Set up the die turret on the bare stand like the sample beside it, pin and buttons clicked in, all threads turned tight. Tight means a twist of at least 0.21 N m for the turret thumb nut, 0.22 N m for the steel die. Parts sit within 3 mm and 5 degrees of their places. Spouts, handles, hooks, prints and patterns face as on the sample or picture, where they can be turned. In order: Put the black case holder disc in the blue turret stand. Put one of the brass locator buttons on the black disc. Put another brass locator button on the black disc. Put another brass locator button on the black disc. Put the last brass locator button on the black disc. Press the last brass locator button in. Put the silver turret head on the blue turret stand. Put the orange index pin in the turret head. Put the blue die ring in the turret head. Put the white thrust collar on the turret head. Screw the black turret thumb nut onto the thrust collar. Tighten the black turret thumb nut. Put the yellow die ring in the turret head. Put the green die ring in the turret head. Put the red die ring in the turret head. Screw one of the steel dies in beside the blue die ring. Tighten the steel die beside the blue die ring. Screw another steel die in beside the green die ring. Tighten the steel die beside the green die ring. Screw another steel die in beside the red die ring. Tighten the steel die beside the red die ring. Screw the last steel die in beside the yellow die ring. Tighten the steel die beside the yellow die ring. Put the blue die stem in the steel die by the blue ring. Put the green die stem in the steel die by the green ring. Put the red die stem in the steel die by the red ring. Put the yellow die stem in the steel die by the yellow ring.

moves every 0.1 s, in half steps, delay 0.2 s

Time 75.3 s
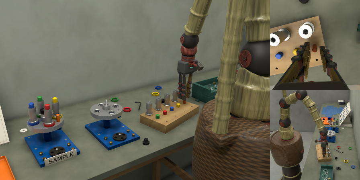C522 R563635567500600499580500559024e581475518

hold
R502500499
hold
hold
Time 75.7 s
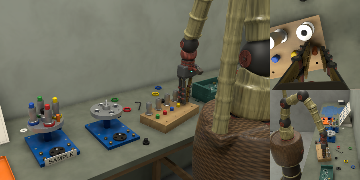C522 R563638567500600499580500559024e580477520

R502496499501500502476
hold
hold
hold
hold
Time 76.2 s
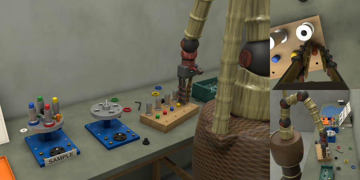C522 R564638567499600500580501559024e580477519

hold
hold
hold
hold
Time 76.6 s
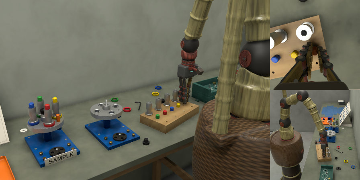C522 R564638567499600500580501559012e580477519

hold
R502492499
R502482499
R501466497
